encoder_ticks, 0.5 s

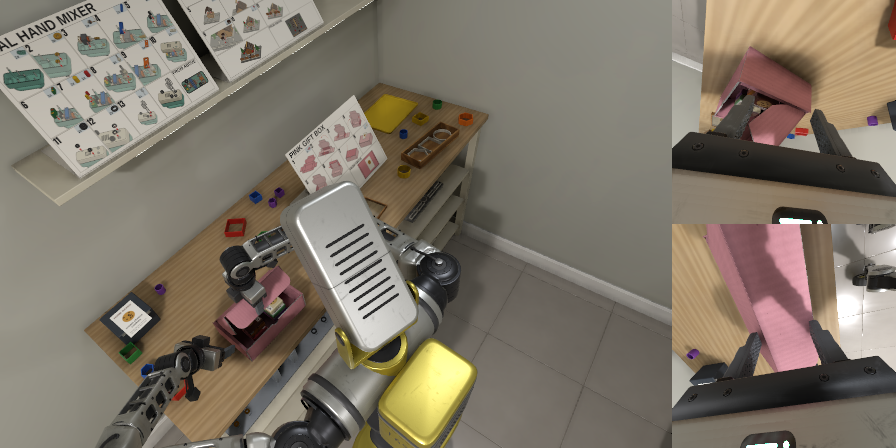R joints 86 7 -82 85 78 -96 -14, 460 34 179, 14 0 -99, -99 0 -14, 64. L joints 113 54 -137 110 109 -23 -24, 469 169 116, 32 -53 -79, 88 48 4, 75. Torso joints 461. Base. Camera -178 262 1133, 50 -45 -74, -75 -66 -10
3032,2131,1119,3011,2936,960,1888,64,3336,2663,492,3303,3284,1786,1772,75,461,0,0,2048

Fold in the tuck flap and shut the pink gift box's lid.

3030,2131,1117,3011,2933,963,1888,64,3197,2585,689,3137,3389,1525,1493,91,463,0,0,2048
